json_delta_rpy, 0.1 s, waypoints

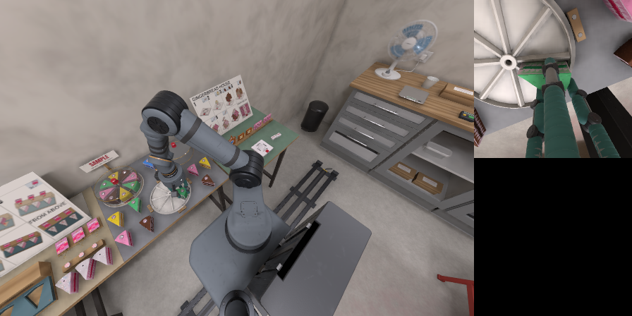R 442 73 38, 1 0 -100, 28 -96 0, 39. Base. Camera -7 117 801, 43 -42 -80, -70 -72 0

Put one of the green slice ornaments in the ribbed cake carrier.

{"arm": {"position": {"x": -0.1, "y": 0.0, "z": -0.2}, "rotation": {"roll": 0.1, "pitch": 0.0, "yaw": 0.1}, "grip": 0.39}, "base": {"forward": 0.0, "left": 0.6, "turn_left": 0.0}}
